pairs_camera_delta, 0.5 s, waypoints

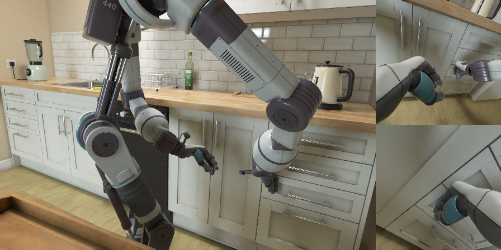R 424 323 1217, 32 89 33, 47 -45 76, 0, tips 21 51 153, 31 65 155, 6 61 153. L 111 200 1102, 64 76 -9, -40 24 -88, 21, tips 22 -37 154, 30 -78 155, 6 -79 154. Base. Camera 1128, 3 -97 -25

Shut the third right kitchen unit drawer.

R: position x=+3 y=-1 z=+3 rotation rx=-0.2 ry=+0.0 rz=+0.1 thumb thumb_x=+1 thumb_y=+3 thumb_z=-1 index index_x=-1 index_y=-2 index_z=+0 middle middle_x=+0 middle_y=+2 middle_z=+1 | L: position x=+0 y=-1 z=+0 grip=-1 thumb thumb_x=+0 thumb_y=+0 thumb_z=+0 index index_x=+0 index_y=+0 index_z=-1 middle middle_x=+0 middle_y=+0 middle_z=+0 | base forward=+0 left=+0 turn_left=+0.0
